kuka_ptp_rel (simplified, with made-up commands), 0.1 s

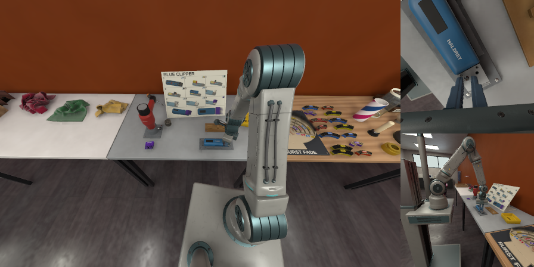R joints -15 33 -6 127 9 20 110, 450 72 40, 1 0 -100, 95 -30 0, 12. Torso joints 548. Base. Camera -4 163 730, 58 9 -81, 16 -99 0

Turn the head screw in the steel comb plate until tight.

PTP_REL {A1 1.06, A2 0.03, A3 1.37, A4 -0.12, A5 -2.77, A6 -0.01, A7 -5.17}
